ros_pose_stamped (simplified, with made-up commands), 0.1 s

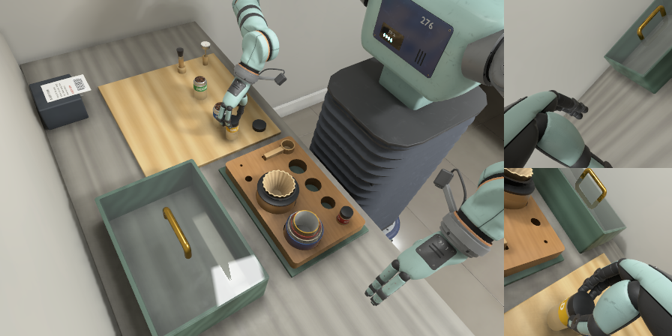R 449 -166 842, 0 0 -100, 97 25 0, 27, tips 12 19 104, 20 58 106, 5 59 105. L 481 382 1000, 0 0 -100, -100 0 0, 81, tips 13 10 103, 18 -89 104, 3 -89 105. Base. Camera 815 417 1529, -37 -49 -79, -85 53 8
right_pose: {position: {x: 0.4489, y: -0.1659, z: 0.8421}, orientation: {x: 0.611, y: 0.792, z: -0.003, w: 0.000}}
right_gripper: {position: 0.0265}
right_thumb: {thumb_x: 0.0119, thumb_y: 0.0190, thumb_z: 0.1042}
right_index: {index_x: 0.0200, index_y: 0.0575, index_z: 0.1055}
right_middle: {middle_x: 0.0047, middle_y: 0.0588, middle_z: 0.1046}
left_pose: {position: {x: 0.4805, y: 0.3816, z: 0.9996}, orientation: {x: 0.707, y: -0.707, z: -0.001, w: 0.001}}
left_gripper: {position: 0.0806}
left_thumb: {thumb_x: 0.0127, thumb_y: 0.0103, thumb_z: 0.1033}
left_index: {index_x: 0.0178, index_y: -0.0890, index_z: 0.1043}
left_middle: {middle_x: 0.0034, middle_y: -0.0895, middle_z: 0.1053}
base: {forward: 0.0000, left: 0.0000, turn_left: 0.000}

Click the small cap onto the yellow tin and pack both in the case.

right_pose: {position: {x: 0.4487, y: -0.1661, z: 0.8512}, orientation: {x: 0.611, y: 0.792, z: -0.003, w: 0.001}}
right_gripper: {position: 0.0116}
right_thumb: {thumb_x: 0.0141, thumb_y: 0.0453, thumb_z: 0.0953}
right_index: {index_x: 0.0181, index_y: 0.0434, index_z: 0.1015}
right_middle: {middle_x: 0.0052, middle_y: 0.0463, middle_z: 0.1007}
left_pose: {position: {x: 0.4797, y: 0.3815, z: 1.0003}, orientation: {x: 0.707, y: -0.707, z: -0.001, w: 0.000}}
base: {forward: 0.0001, left: 0.0001, turn_left: 0.000}
